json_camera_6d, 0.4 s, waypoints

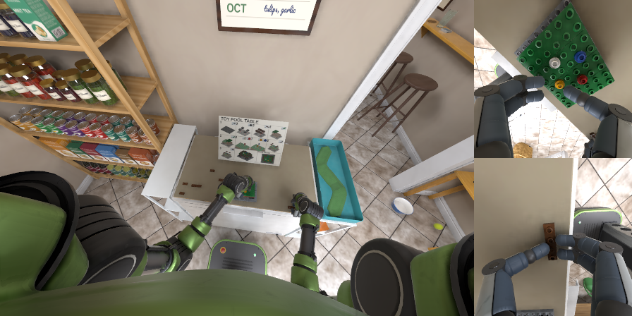R 329 289 914, 0 54 84, -8 84 -54, 9, tips 0 -14 130, 12 12 131, -12 12 131. L 40 195 907, 0 54 84, 78 -53 34, 26, tips 0 23 130, 12 -20 131, -12 -20 131. Base. Camera 946, 0 -54 -84
{"right": {"position": [0.329, 0.289, 0.914], "rotation": [0.997, 0.066, -0.045, -0.080, 0.840, -0.537], "gripper": 0.009, "thumb": [0.000, -0.014, 0.130], "index": [0.012, 0.012, 0.131], "middle": [-0.012, 0.012, 0.131]}, "left": {"position": [0.040, 0.195, 0.907], "rotation": [-0.632, -0.654, 0.416, 0.775, -0.531, 0.342], "gripper": 0.026, "thumb": [0.000, 0.023, 0.130], "index": [0.012, -0.020, 0.131], "middle": [-0.012, -0.020, 0.131]}, "base": [0.000, 0.000, 0.000]}

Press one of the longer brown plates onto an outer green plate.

{"right": {"position": [0.328, 0.290, 0.915], "rotation": [0.997, 0.063, -0.043, -0.077, 0.840, -0.537], "gripper": 0.000, "thumb": [0.000, -0.007, 0.130], "index": [0.012, 0.005, 0.131], "middle": [-0.012, 0.006, 0.131]}, "left": {"position": [0.039, 0.176, 0.877], "rotation": [-0.633, -0.653, 0.415, 0.774, -0.532, 0.343], "gripper": 0.024, "thumb": [0.000, 0.021, 0.130], "index": [0.012, -0.020, 0.131], "middle": [-0.012, -0.020, 0.131]}, "base": [0.000, 0.000, 0.000]}
